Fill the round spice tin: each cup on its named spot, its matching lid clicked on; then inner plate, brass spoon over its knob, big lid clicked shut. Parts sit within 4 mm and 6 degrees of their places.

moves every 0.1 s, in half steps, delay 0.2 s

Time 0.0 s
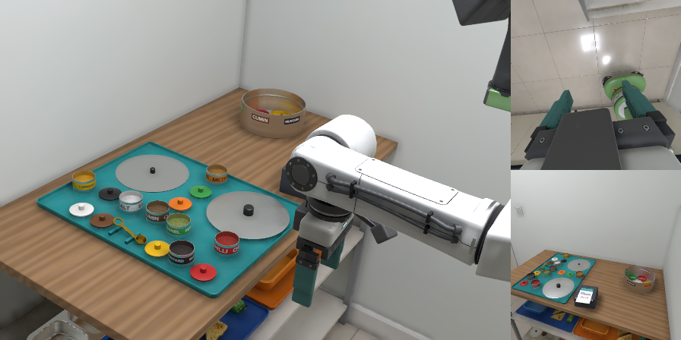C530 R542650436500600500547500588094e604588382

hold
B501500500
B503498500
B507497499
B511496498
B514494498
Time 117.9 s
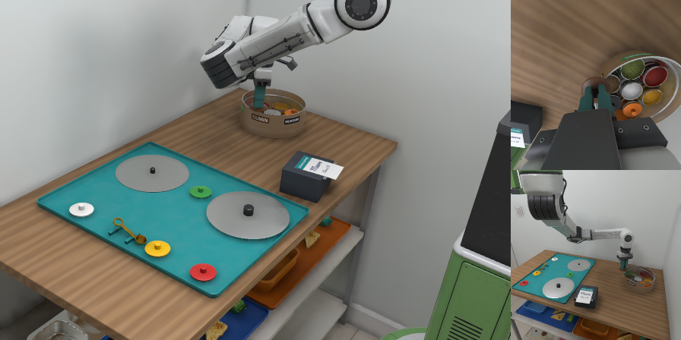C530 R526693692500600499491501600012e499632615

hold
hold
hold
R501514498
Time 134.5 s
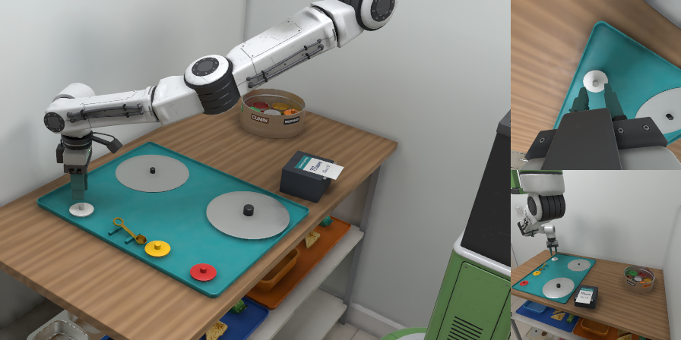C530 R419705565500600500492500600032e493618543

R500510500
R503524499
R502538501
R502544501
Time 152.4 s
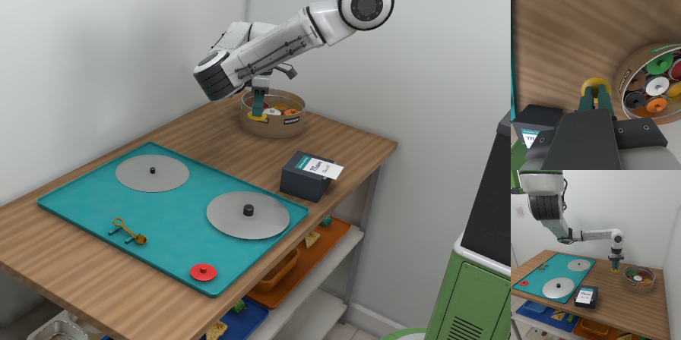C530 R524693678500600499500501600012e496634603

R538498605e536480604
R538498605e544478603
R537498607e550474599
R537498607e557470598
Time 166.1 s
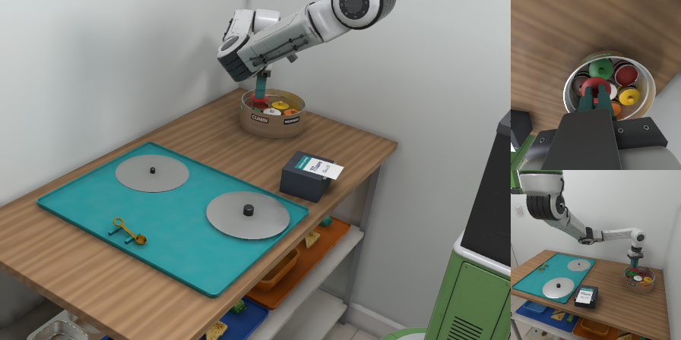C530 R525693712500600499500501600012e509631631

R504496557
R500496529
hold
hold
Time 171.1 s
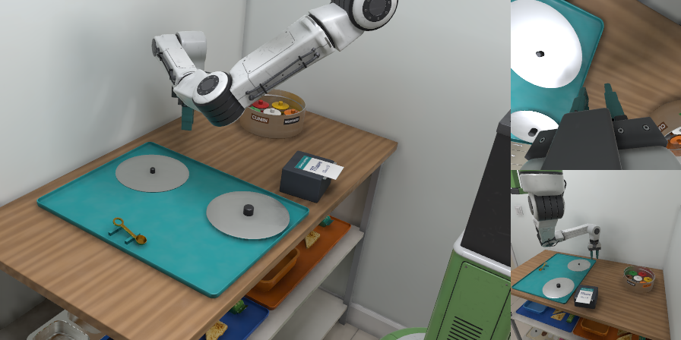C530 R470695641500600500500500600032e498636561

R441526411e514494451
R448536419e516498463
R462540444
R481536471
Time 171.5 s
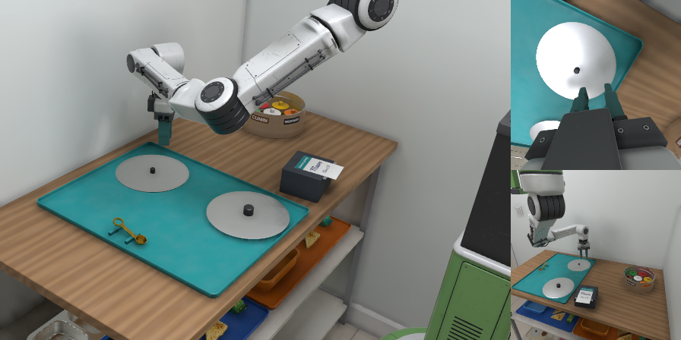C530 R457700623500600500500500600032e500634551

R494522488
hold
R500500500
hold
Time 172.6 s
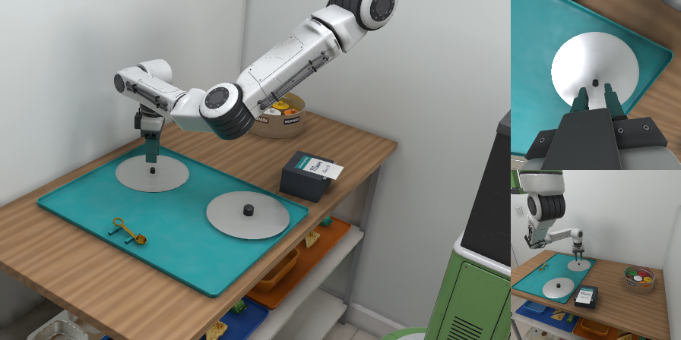C530 R454706617500600500500500600032e502636550

R500510500
R501524498
R503538499
R502544501
R500538500
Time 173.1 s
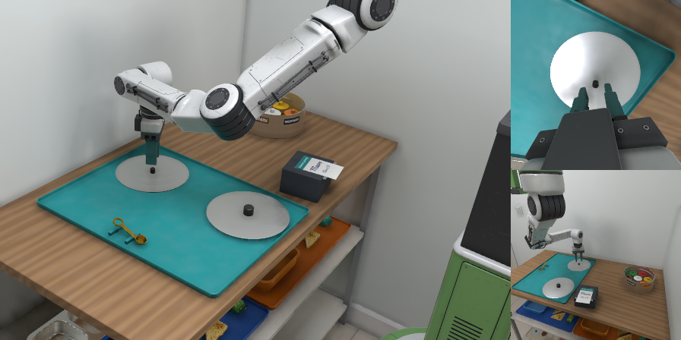C530 R454709617500600500500500600032e503637551

R500522500
R500510500
hold
hold
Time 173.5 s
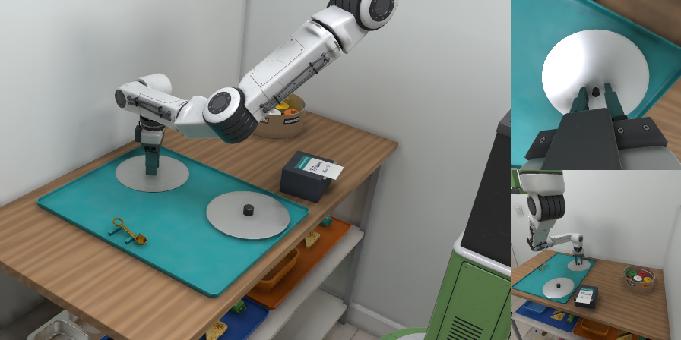C530 R454716617500600500500500600032e504639553

R500498500500500500475
hold
hold
hold
hold
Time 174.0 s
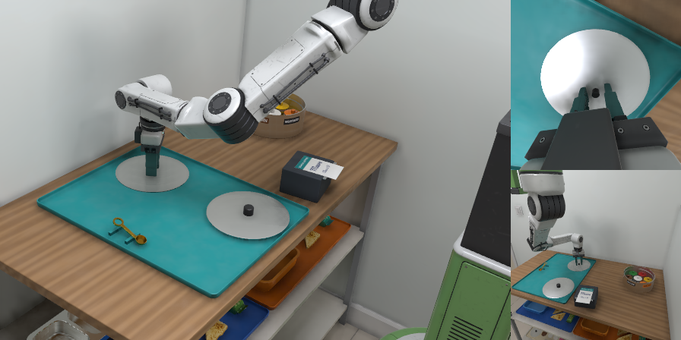C530 R454716617500600500500500600023e504639553

hold
hold
hold
R502482501
R506462505e493486488
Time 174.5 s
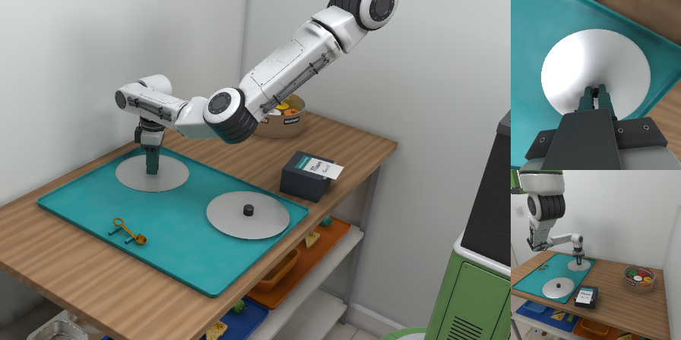C530 R454716617500600500500500600013e504639553

R517436519e486480487
R532420535e485480495
R547424554e485488508
R556438567e486494524
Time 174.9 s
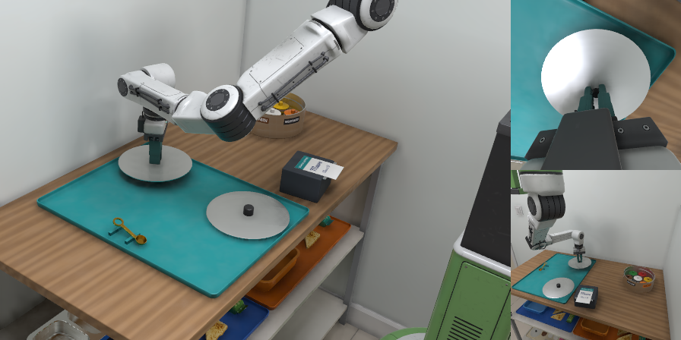C530 R457705621500600500500500600013e502636551

R566456576e487502536
R568466579e487506545
R571478583e490510553
R571482583e491510560
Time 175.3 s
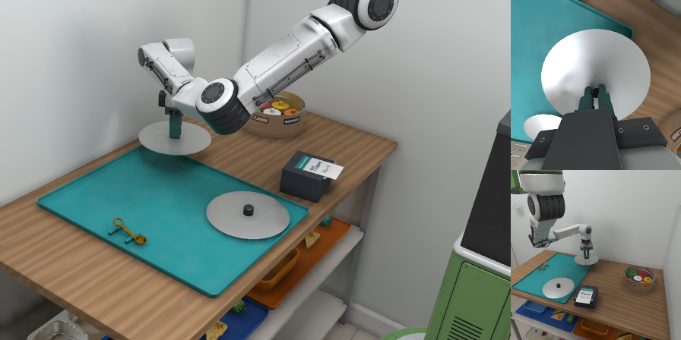C530 R470694636500600500500500600013e499636558

R573488584e494512564
R573492584e496512569
R573496584e500510573
R573498584e503508577
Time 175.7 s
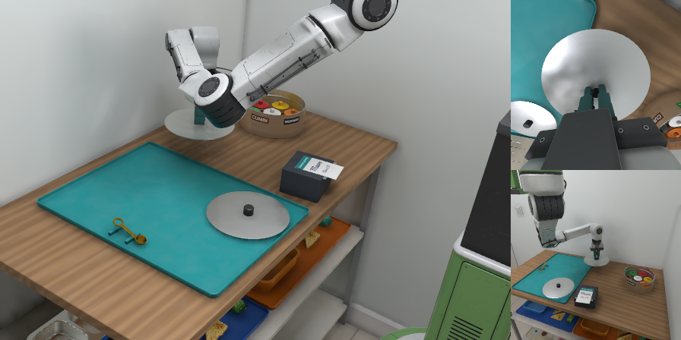C530 R485692653500600500500500600013e497638572

R573500584e504508580
R573500584e507506581
R573498584e511502583
R573498584e515498585
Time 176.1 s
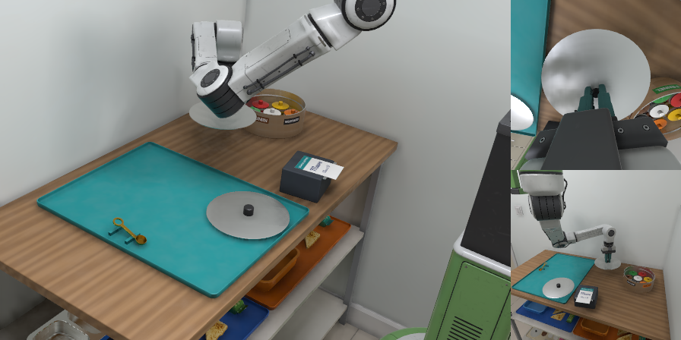C530 R501692671500600499500501600013e498640589

R572500586e518498586
R570502585e523494586
R571502583e527490586
R571502583e532488586
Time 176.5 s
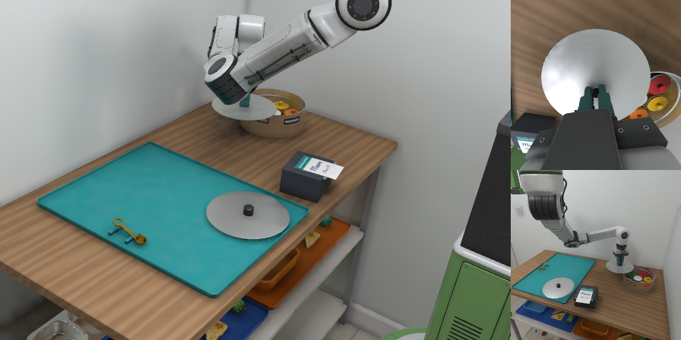C530 R516692689500600499500501600013e502639608

R571506583e536486586
R567510577e539486581
R552512558e533488560
R533512538
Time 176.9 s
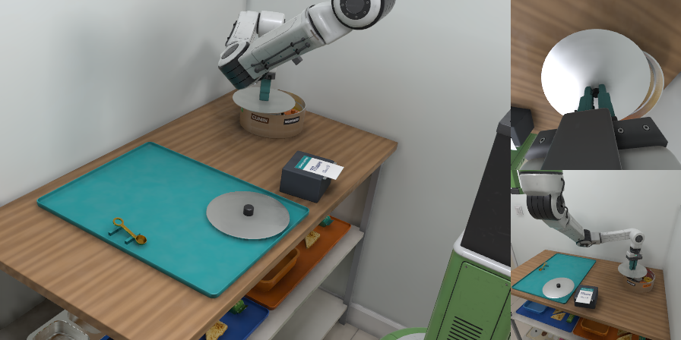C530 R531694706500600499500501600013e510636626

R514508518
hold
hold
R500498500
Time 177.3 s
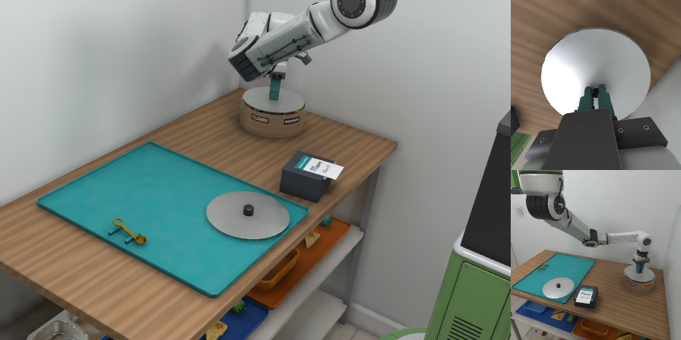C530 R535696711500600500500500600013e513635631

hold
R500500500
R503502499
R503506499
R503506499
R500508500
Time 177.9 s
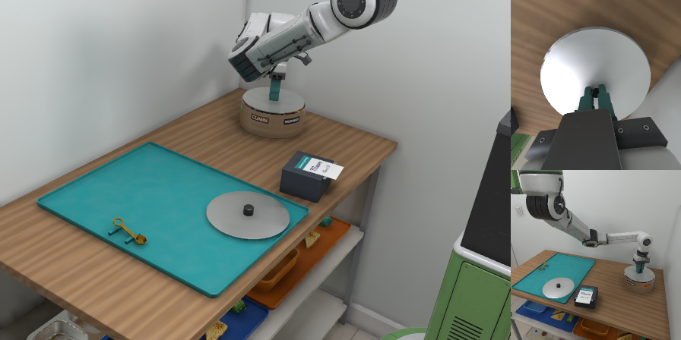C530 R535696711500600500500500600013e513635631

R500508500
hold
R500500500
R500500500
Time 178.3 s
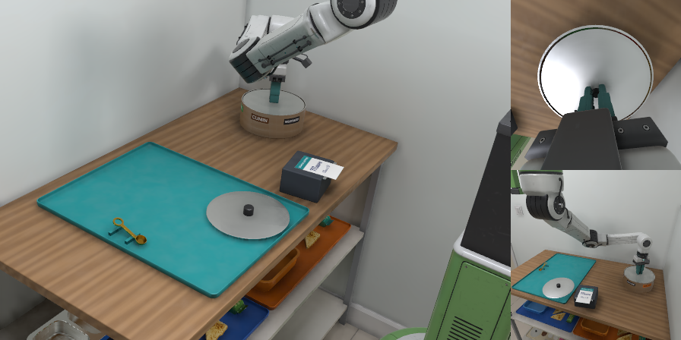C530 R535698711500600500500500600013e514636631

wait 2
R500508500
R500518500
R501520498
R501516498500500500511
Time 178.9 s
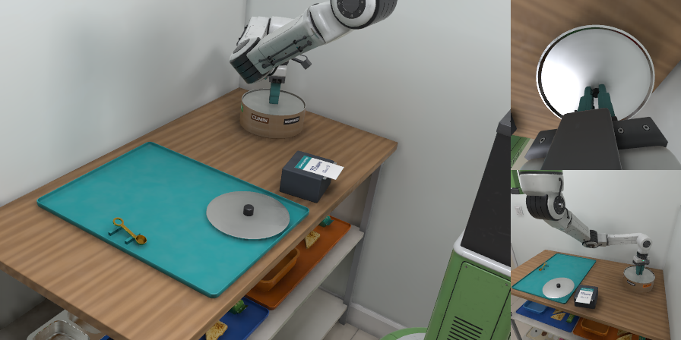C530 R535700711500600500500500600013e515637631

R500510500
hold
R500500500
hold
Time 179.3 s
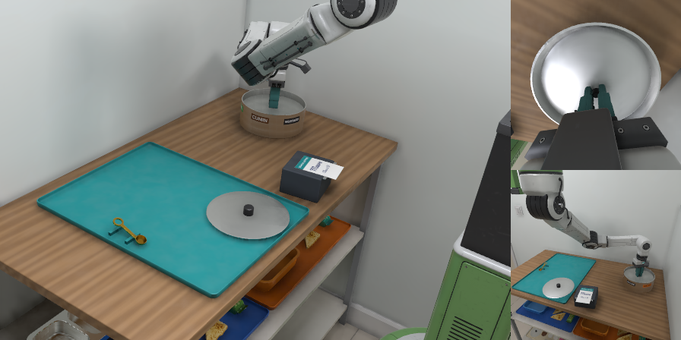C530 R535703711500600500500500600022e515637631

hold
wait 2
R500480500
R498464495500500500504
R484458468500502500500
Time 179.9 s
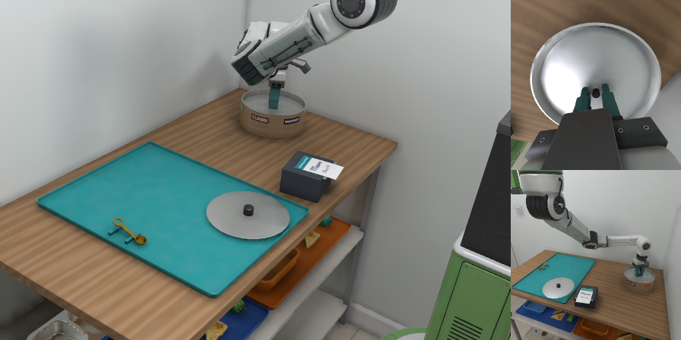C530 R535702711500600500500500600024e515637631

R471464435500506500500e459508438
R460478412500508500500e455516414
R456492403500510500500e463520402
R454500398498510499500e470522397
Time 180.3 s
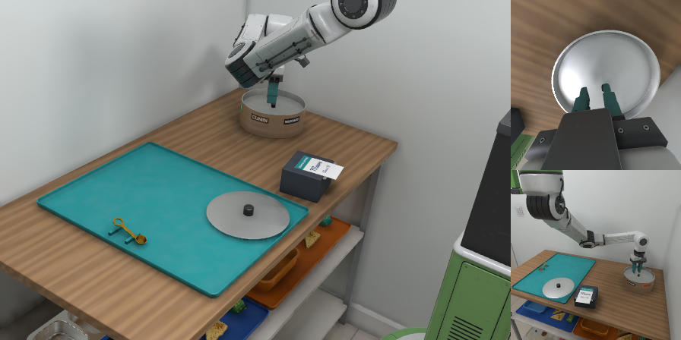C530 R531694702500600500503500600028e508639620

R453500395498510499500e475518395
R453502395498510499500e481514393
R452500397498510499500e485508393
R452500397497510501500e487502394
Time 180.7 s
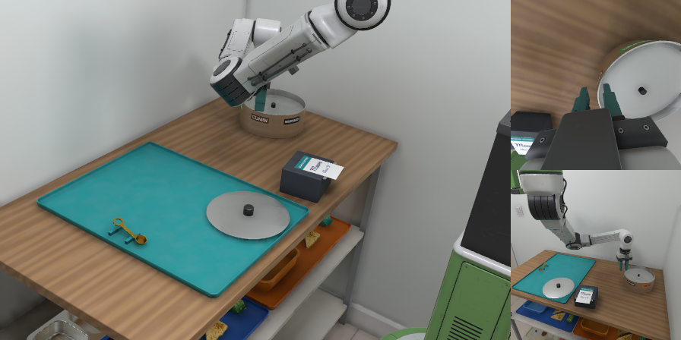C530 R521694681500600501510499600028e502643597

R453500395499510502500e489494393
R453500395499510502500e494488393
R452500397499510502500e498482393
R452500397500510504500e502478394
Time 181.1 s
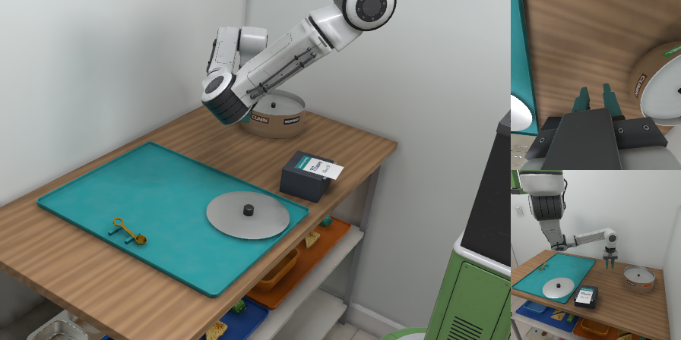C530 R511694660499600501517499599028e500642574

R450500396499510506500e506472392
R452500397501510507500e512466392
R451500399500508509500
R451500399500508509500
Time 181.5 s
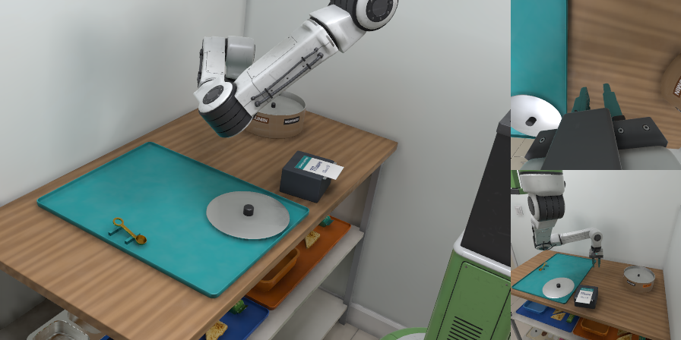C530 R501694638496600502524499597028e502636551

R448500400502510510500
R449498398504510511500
R451498399504510511500e542450407
R451498399504510511500e545448415
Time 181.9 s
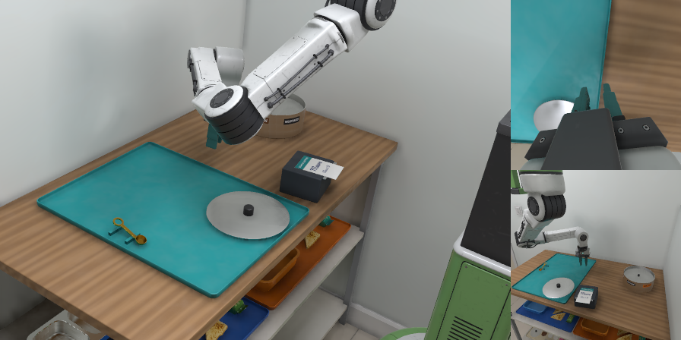C530 R490694617489599504531500595028e509628530

R448500400504510511500e549450421
R448498400504508511500e554454429
R450498401504508511500e555454437
R450500401506510512500e556454443
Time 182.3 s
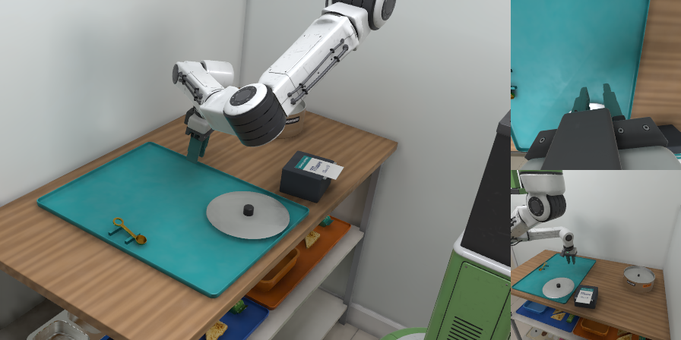C530 R480694596481598508537500593028e519617513

R451502399506510512500
R451504399504510511500
R452504401504508511500
R452508401505508509500
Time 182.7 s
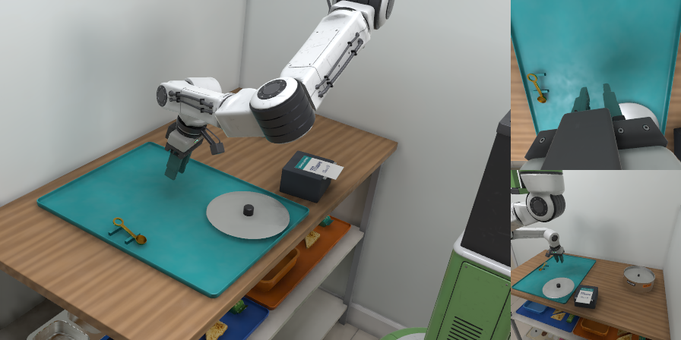C530 R470694574474596513544500590028e531609502

R452512401505510507500
R453520404504510506500
R457528410502510505500
R470532437
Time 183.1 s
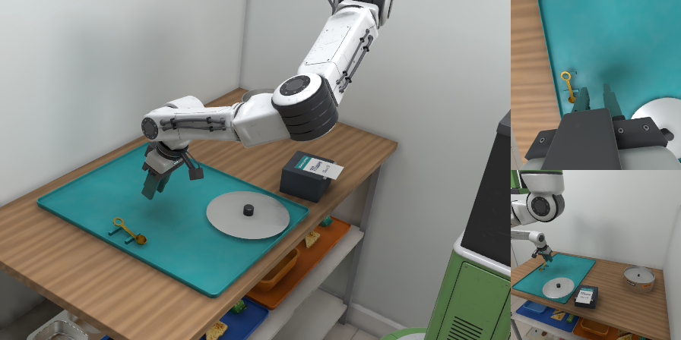C530 R459696554470594518550499587028e537606499

R484532464501504503500
R494520488
hold
hold
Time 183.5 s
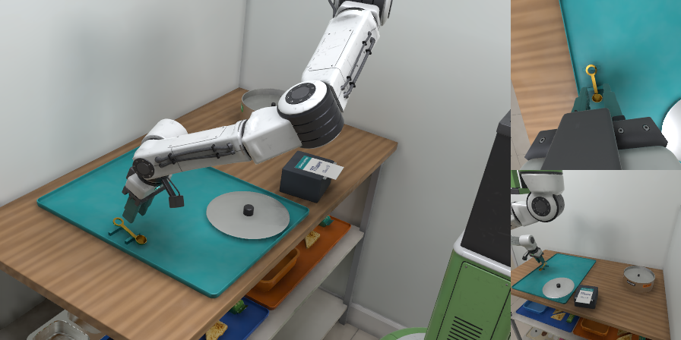C530 R454703542469593520553500585028e539611500

R496512503498500499500e487500505
R491526505
R488540507499500497500
R487546509499500497500
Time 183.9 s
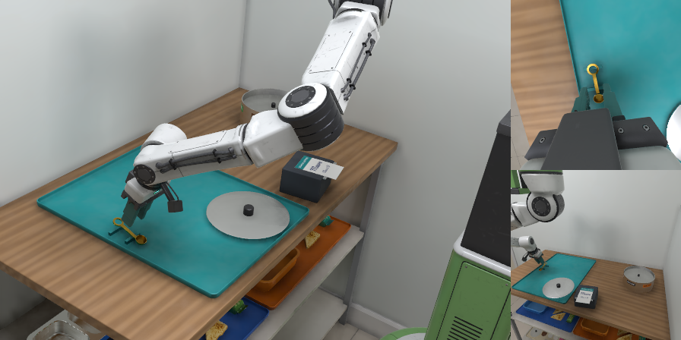C530 R453705542469593520554500584028e537612501

R489536508
R493522505
R497510501
hold
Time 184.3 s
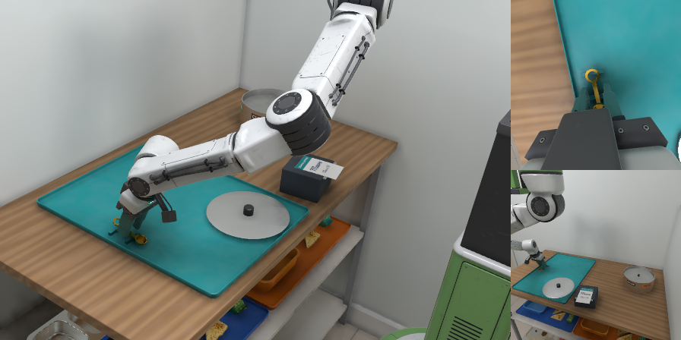C530 R451713544470594519554500584028e534617505

hold
R500498500500500500472
hold
hold
hold
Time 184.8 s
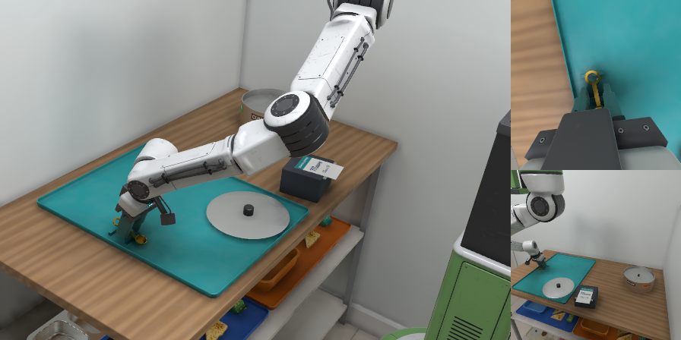C530 R450714544470594519554500584028e534617505

hold
hold
hold
hold
